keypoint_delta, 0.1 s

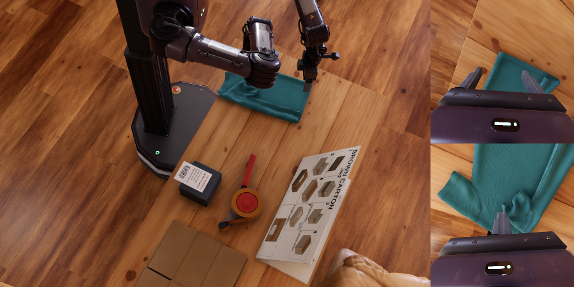R 136 1563 1029, 0 100 0, -2 0 -100, 0. L 360 1572 1012, 0 100 0, -2 0 -100, 90. Base. Camera 1624, 0 91 42, 100 0 0

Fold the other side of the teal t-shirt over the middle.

R500500500500500504500500495 L500500500500500500500500500 B500500518
